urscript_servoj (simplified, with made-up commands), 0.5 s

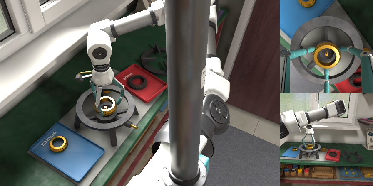R joints -45 119 43 113 -79 72 -68, 466 -279 103, 0 -1 -100, 35 -94 0, 83, tips 0 -47 199, 42 25 199, -41 24 199. Torso joints 244. Base. Camera -47 271 966, 37 -58 -73, -83 -56 2
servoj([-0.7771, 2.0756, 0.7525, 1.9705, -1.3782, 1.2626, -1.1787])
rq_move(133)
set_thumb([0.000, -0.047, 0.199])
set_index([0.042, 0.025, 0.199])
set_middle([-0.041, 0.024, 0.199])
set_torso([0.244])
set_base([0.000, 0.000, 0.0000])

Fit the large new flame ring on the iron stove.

servoj([-0.8344, 2.0771, 0.7610, 1.9672, -1.4143, 1.2292, -1.1655])
rq_move(155)
set_thumb([0.000, -0.023, 0.195])
set_index([0.009, 0.005, 0.191])
set_middle([-0.008, 0.005, 0.192])
set_torso([0.245])
set_base([0.000, 0.000, 0.0001])
